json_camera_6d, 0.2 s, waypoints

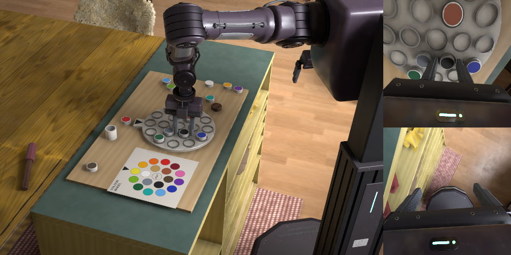R 423 -177 1914, -8 60 79, 98 -10 17, 110. L -25 9 1729, -1 80 60, 99 10 -11, 39. Base. Camera 1100, 2 -80 -61
{"right": {"position": [0.423, -0.177, 1.914], "rotation": [-0.184, -0.791, 0.583, 0.980, -0.101, 0.173], "gripper": 0.110}, "left": {"position": [-0.025, 0.009, 1.729], "rotation": [0.153, -0.594, 0.790, 0.988, 0.104, -0.114], "gripper": 0.039}, "base": [0.000, 0.000, 0.000]}

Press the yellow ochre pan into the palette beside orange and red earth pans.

{"right": {"position": [0.423, -0.177, 1.914], "rotation": [-0.184, -0.791, 0.583, 0.980, -0.101, 0.173], "gripper": 0.110}, "left": {"position": [-0.024, -0.002, 1.723], "rotation": [0.162, -0.594, 0.788, 0.987, 0.110, -0.120], "gripper": 0.042}, "base": [0.000, 0.000, 0.000]}
